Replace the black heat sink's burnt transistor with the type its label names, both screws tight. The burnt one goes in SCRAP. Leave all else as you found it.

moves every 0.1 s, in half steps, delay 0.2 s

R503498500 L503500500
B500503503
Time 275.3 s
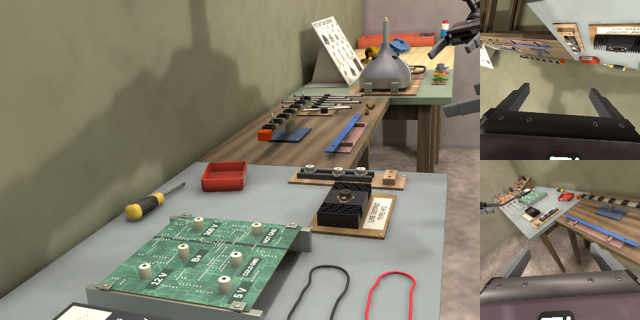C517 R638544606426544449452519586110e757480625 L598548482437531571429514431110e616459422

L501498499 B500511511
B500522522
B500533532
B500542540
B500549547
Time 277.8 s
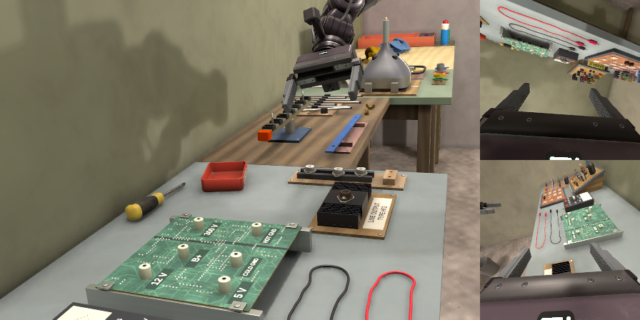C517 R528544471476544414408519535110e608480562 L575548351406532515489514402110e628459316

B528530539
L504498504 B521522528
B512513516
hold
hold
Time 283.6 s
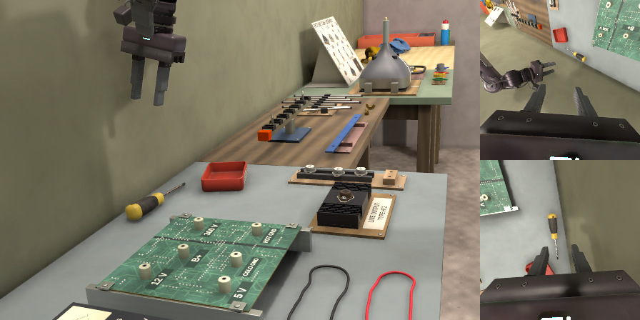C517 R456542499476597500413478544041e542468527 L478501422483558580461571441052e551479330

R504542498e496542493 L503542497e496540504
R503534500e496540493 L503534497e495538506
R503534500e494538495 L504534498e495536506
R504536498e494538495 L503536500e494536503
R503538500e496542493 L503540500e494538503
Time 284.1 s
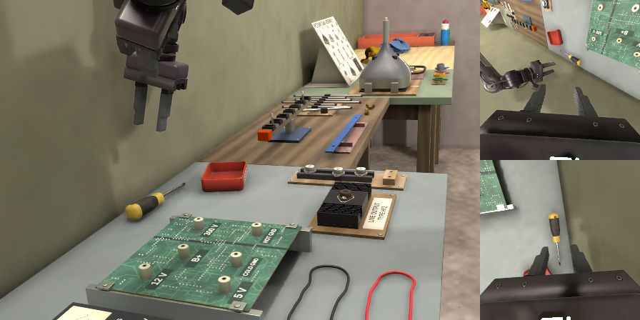C517 R456556499476597500413478544041e542481527 L478514422484558580461571441052e551492330

R503538500e496542493 L501538499e496538504
R503538497e496540493 L501538499e496538504
R503538497e496540493 L504538498e496538504
R503536500e496538493 L504536498e496538504
R503532500e494538495 L503532500e494536503
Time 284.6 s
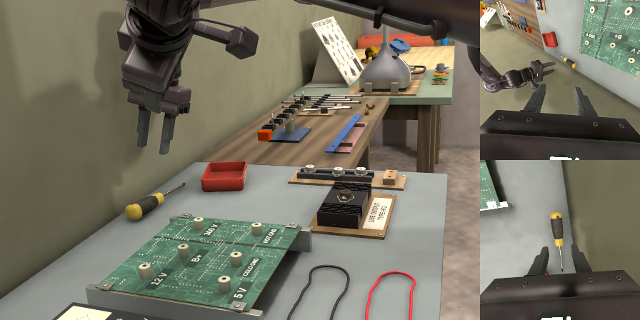C517 R456566499476597500413478544041e542490527 L477524422484558580461571441052e551501330

R503524500e496536496 L503526500e492534503
R501514499e496524496 L503514497e493522504
R501502499 Le496506504
hold
hold
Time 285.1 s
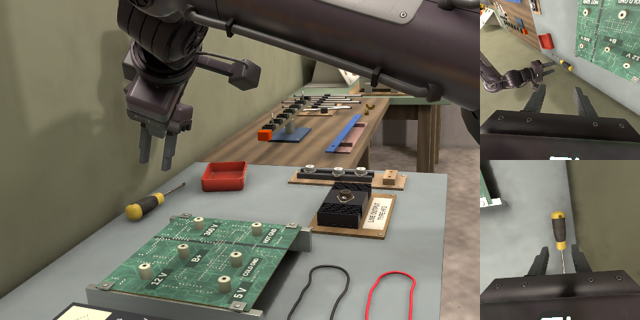C517 R456573499475597500413478544041e542500527 L477531422483557580461571441052e551511330

hold
hold
R499514499501500501500 L503500500
R493532499
R487554499500498500500
R484568499
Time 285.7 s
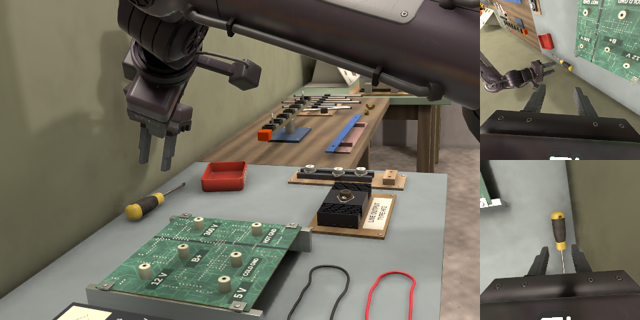C517 R456574499475597500413478544041e542500527 L478531422483557580461571441052e551511330

R486562498501498501500
R490546499
R494534500
R497526500
R499512499
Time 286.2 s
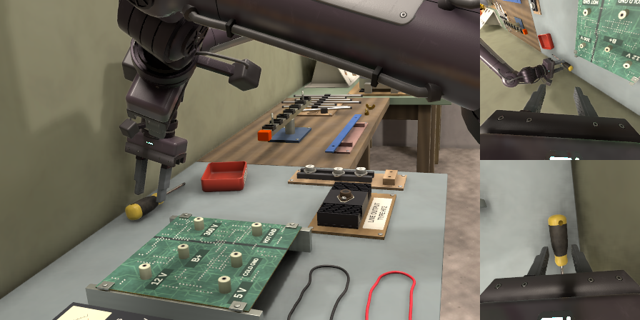C517 R452590498475597500412477542041e539504520 L477531422483558580461571441052e551511330

hold
hold
R503498500500500500460
hold
hold
hold
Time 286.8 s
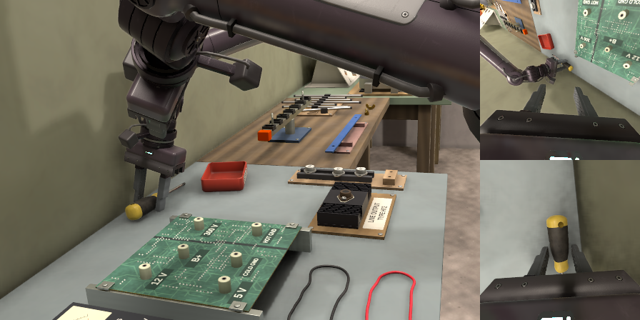C517 R451594499475597501412478542041e538505517 L478531422483557580461571441052e551511330

hold
hold
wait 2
R508484497
R515466492
R525442488499500501500
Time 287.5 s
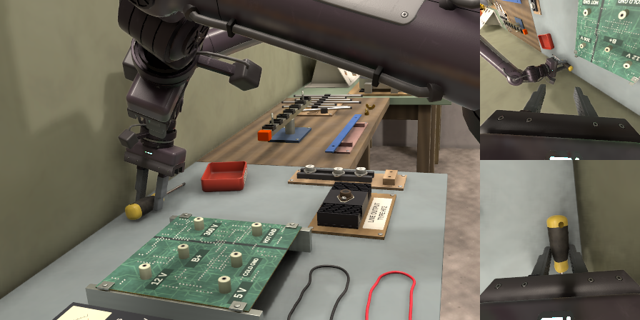C517 R451594499475597501412477542032e538505517 L478531422483557580461571441052e551511330

R532420481497498503500
R539408471493494504500
R541402459487490507500
R544404448482486510500
R546408436476482513500
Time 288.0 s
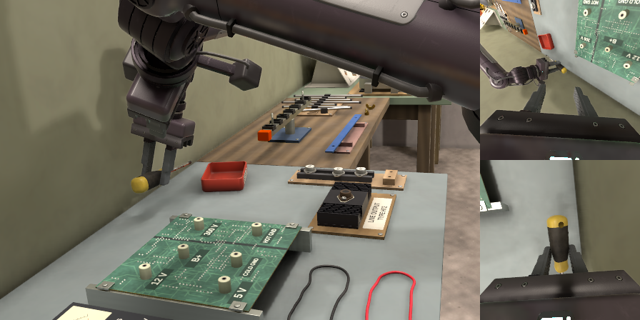C517 R458574493472596496412476540032e545500531 L478531422484557580461571441052e551511330

R549416428474480516500
R553424421471478519500
R555434415470476524500
R557448413470476524500
R553464421472478523500
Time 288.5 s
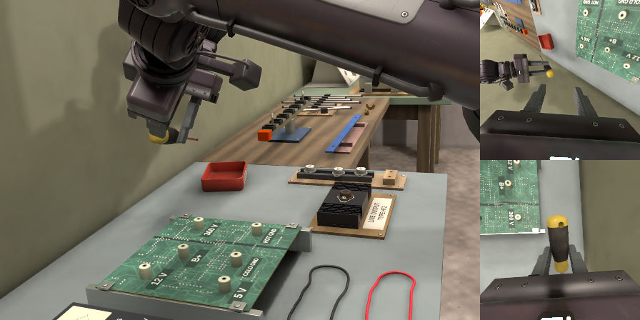C517 R470553477462588472410471532032e555498541 L478531422484557580461571441052e551511330

R545480435477482519500
R531492455483488515500
R519496471490492510500
R511498486495496506500
hold
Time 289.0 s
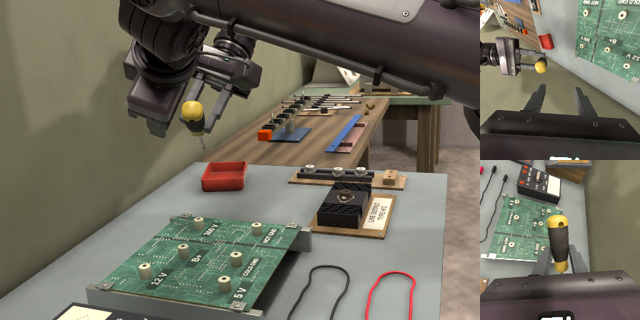C517 R482545458454571446411460524032e568497548 L478531422483557580461571441052e551511331

hold
hold
B496499495
B486495482
B471490464
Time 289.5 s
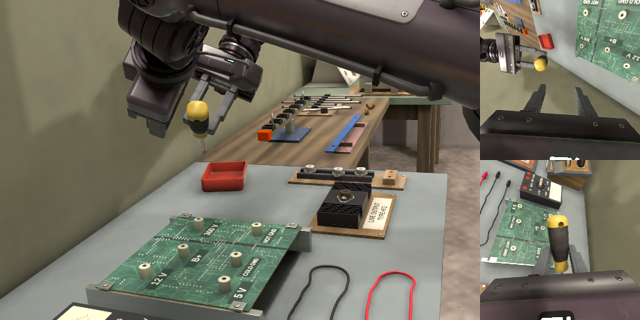C517 R484545456453568444412458523032e570497549 L478531422484557580461571441052e551511331

B458486450
B452484442
B452484442
B458486448
B470490462
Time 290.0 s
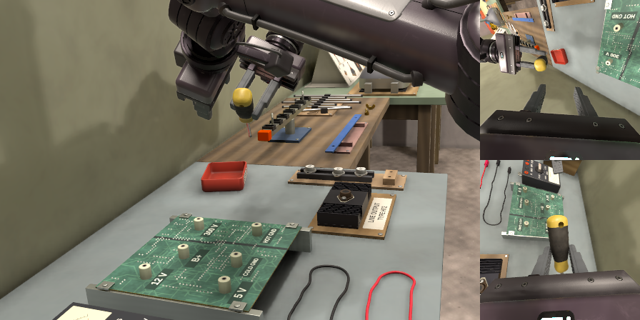C517 R506545482445568451416458536032e605497561 L496531449495557582453571448052e554511347

B485495481
R490502493
hold
hold
hold
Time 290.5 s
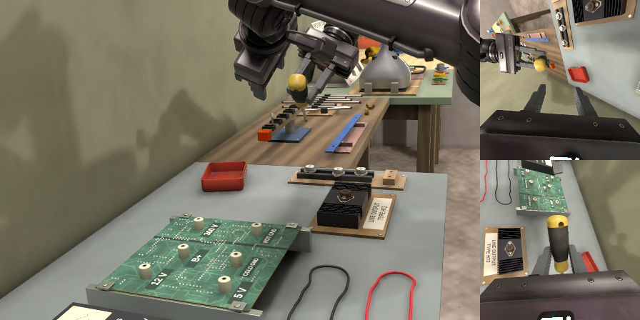C517 R527545500440568458421458545032e633498566 L513531469505558582447571453052e559511361

hold
hold
hold
hold
hold
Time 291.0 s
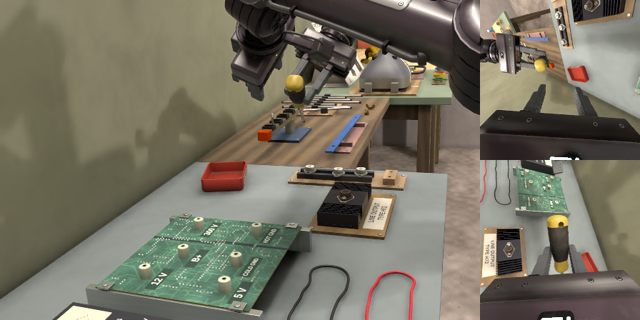C517 R527545500440568458421458545032e634497567 L513531469505558582447571453052e559511361

L504498501
L516498512500504500500
L529500527500508500500
L541500547501514501500
L550500561501516501500
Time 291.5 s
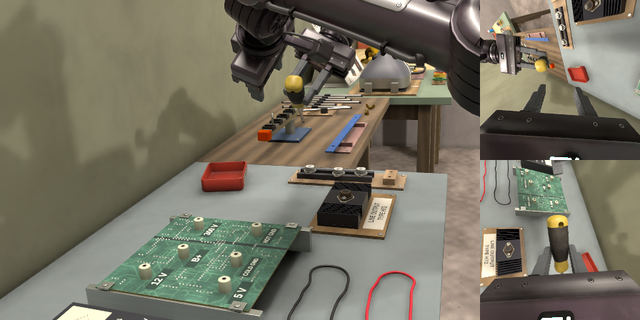C517 R527545500440568458421458545032e633497567 L514531470507558582446571454052e558511363

L543500551500514500500
L531498532500510500500
L517498514
hold
hold
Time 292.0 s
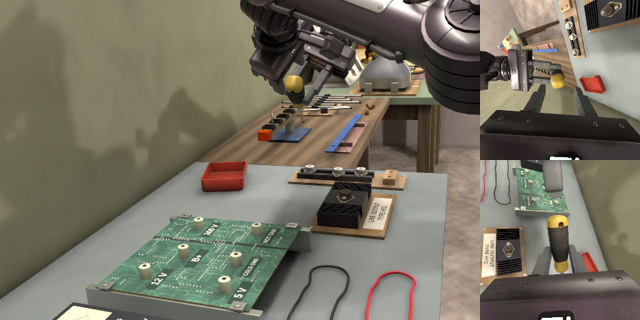C517 R527545500440568458421458545032e633497567 L524532483516557580441571461052e556511371

hold
L505508510
L508518524
L510524536
L511528541
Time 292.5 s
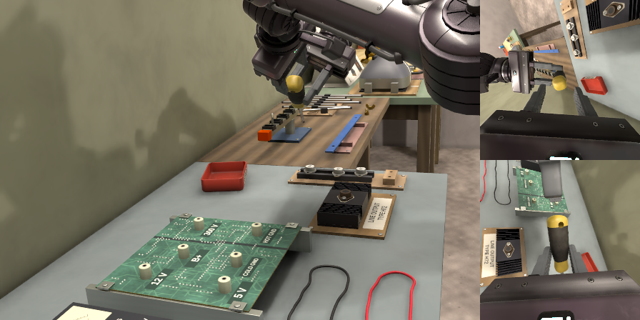C517 R527545500440568458421458545032e633497567 L524533484516557580441571461052e556512371

L511528538
L508524532
L508518527
L508514521
L505508510
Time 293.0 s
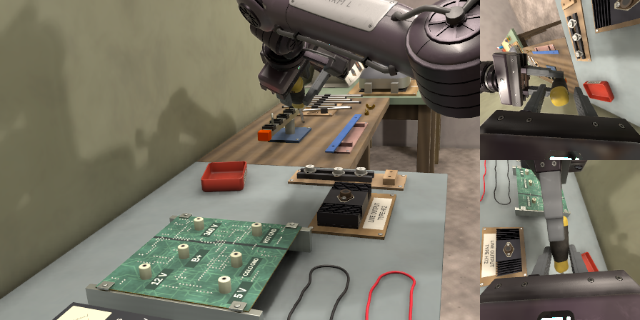C517 R527545500440568458421458545032e633497567 L527541496516557580441571461052e556514380

hold
hold
L501498499501500501460
L501498499501500501460
L503498497500500500460
hold
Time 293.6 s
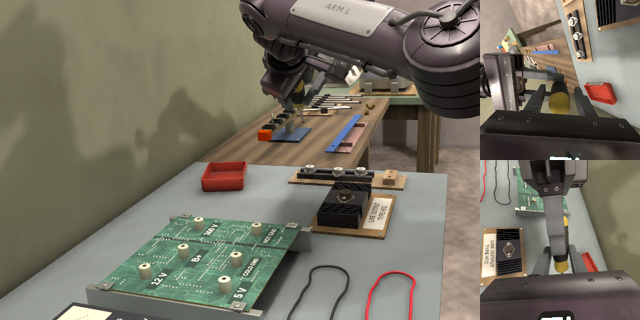C517 R527545500440568458421458545032e633497567 L527542498516557581441571462052e557515381

L503498497500500500463
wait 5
R501498499500500500514
hold
hold
hold
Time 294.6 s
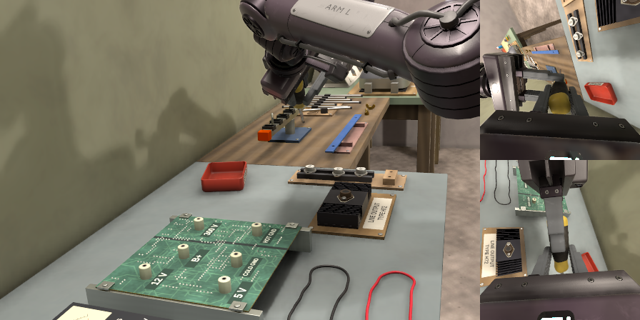C517 R527545500440568458421459545032e633497567 L527543498516557581441571461032e557515381

hold
hold
R508494500
R516484507
R532472519500500500514
R549466532497498497500
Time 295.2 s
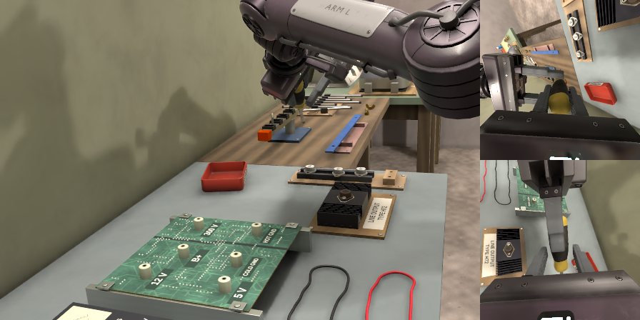C517 R527544500440568458421459545046e635496567 L527543498516557580441571461032e557515381

R561490541491494495500 L504496496499502504500
R566534543484490488500 L505496494496508510500
R563572529478488482500 L510498493494516521500
R553590508475486480500 L514498488490524531500
R543596480477484478500 L515496484486530539500
